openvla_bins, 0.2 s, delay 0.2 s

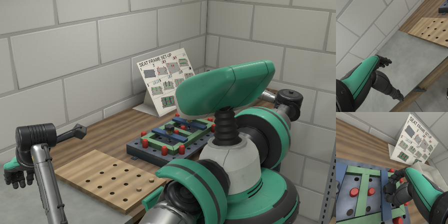R 96 8 1700, -5 92 40, -42 -38 83, 38, tips 16 20 124, 25 73 126, 6 74 127, -10 43 56, -22 42 51. L -313 191 900, -1 92 40, 63 31 -71, 96, tips 15 12 123, 21 -106 124, 4 -106 125, -13 -107 122, -28 -104 102. Base. Camera 804, 1 -92 -40

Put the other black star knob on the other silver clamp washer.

132 122 123 137 114 125 137 128 121 128 128 135 127 128 134 128 128 128 130 128 127 131 128 128 128 128 128 128 255 128 128 128 128 128 128 128 128 128 128 128 128 128 128 128 128 128 128
